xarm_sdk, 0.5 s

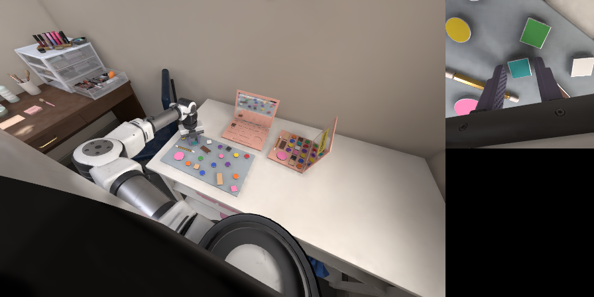R 644 390 26, 0 0 -100, 70 -72 0, 36. Base. Camera 238 32 623, 56 27 -78, 43 -90 0
arm.set_servo_cartesian([644.0, 390.0, 25.5, 179.8, -0.2, 44.1])
arm.set_gripper_position(281)
base.move(0.0, 0.0, 0.0)

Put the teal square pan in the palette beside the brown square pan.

arm.set_servo_cartesian([644.0, 389.8, 25.2, 179.9, -0.3, 44.1])
arm.set_gripper_position(175)
base.move(-0.2, 0.2, 0.0)
